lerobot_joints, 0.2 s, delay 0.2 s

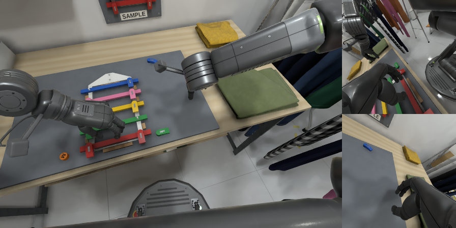R joints 115 29 -121 121 59 -80 122, 454 -124 84, 0 0 -100, 92 -39 0, 32, tips 15 23 125, 24 70 125, 6 70 126, -10 41 66, -21 39 59. L joints 101 71 -102 135 104 -50 -29, 301 156 105, 0 0 -100, -7 100 0, 32, tips 15 -23 125, 24 -70 126, 7 -70 125, -10 -40 66, -21 -39 59. Torso joints 248. Base. Head -5 54. Camera 106 -10 521, 51 -5 -86, -9 -100 1
{"right_j1.pos": 114.5, "right_j2.pos": 28.5, "right_j3.pos": -121.2, "right_j4.pos": 121.5, "right_j5.pos": 59.5, "right_j6.pos": -79.8, "right_j7.pos": 121.7, "right_grip.pos": 33, "right_thumb_x.pos": 15.2, "right_thumb_y.pos": 23.2, "right_thumb_z.pos": 124.6, "right_index_x.pos": 23.9, "right_index_y.pos": 70.0, "right_index_z.pos": 125.4, "right_middle_x.pos": 6.3, "right_middle_y.pos": 70.2, "right_middle_z.pos": 125.5, "right_ring_x.pos": -9.8, "right_ring_y.pos": 40.7, "right_ring_z.pos": 65.9, "right_little_x.pos": -21.5, "right_little_y.pos": 39.1, "right_little_z.pos": 59.3, "left_j1.pos": 100.6, "left_j2.pos": 70.7, "left_j3.pos": -102.3, "left_j4.pos": 135.2, "left_j5.pos": 103.6, "left_j6.pos": -50.1, "left_j7.pos": -28.5, "left_grip.pos": 33, "left_thumb_x.pos": 14.5, "left_thumb_y.pos": -23.3, "left_thumb_z.pos": 125.0, "left_index_x.pos": 23.9, "left_index_y.pos": -70.0, "left_index_z.pos": 125.8, "left_middle_x.pos": 6.9, "left_middle_y.pos": -70.5, "left_middle_z.pos": 125.4, "left_ring_x.pos": -9.6, "left_ring_y.pos": -40.3, "left_ring_z.pos": 65.8, "left_little_x.pos": -21.4, "left_little_y.pos": -39.1, "left_little_z.pos": 59.2, "t1.pos": 247.9, "forward.pos": 0.0, "left.pos": 0.0, "turn_left.pos": 0.0, "pan.pos": -5.4, "tilt.pos": 54.1}

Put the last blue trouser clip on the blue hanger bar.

{"right_j1.pos": 114.6, "right_j2.pos": 27.9, "right_j3.pos": -121.0, "right_j4.pos": 121.4, "right_j5.pos": 59.7, "right_j6.pos": -80.2, "right_j7.pos": 122.1, "right_grip.pos": 34, "right_thumb_x.pos": 14.9, "right_thumb_y.pos": 23.5, "right_thumb_z.pos": 124.6, "right_index_x.pos": 23.9, "right_index_y.pos": 69.6, "right_index_z.pos": 125.3, "right_middle_x.pos": 6.3, "right_middle_y.pos": 70.3, "right_middle_z.pos": 125.5, "right_ring_x.pos": -9.8, "right_ring_y.pos": 40.7, "right_ring_z.pos": 66.0, "right_little_x.pos": -21.0, "right_little_y.pos": 39.2, "right_little_z.pos": 59.1, "left_j1.pos": 100.5, "left_j2.pos": 71.5, "left_j3.pos": -102.4, "left_j4.pos": 135.4, "left_j5.pos": 103.9, "left_j6.pos": -50.1, "left_j7.pos": -29.4, "left_grip.pos": 33, "left_thumb_x.pos": 14.7, "left_thumb_y.pos": -23.3, "left_thumb_z.pos": 124.9, "left_index_x.pos": 23.8, "left_index_y.pos": -70.1, "left_index_z.pos": 125.8, "left_middle_x.pos": 6.8, "left_middle_y.pos": -70.7, "left_middle_z.pos": 125.6, "left_ring_x.pos": -9.6, "left_ring_y.pos": -40.9, "left_ring_z.pos": 65.3, "left_little_x.pos": -21.2, "left_little_y.pos": -39.1, "left_little_z.pos": 58.9, "t1.pos": 247.9, "forward.pos": 12.0, "left.pos": -46.1, "turn_left.pos": -3.3, "pan.pos": -5.3, "tilt.pos": 54.1}
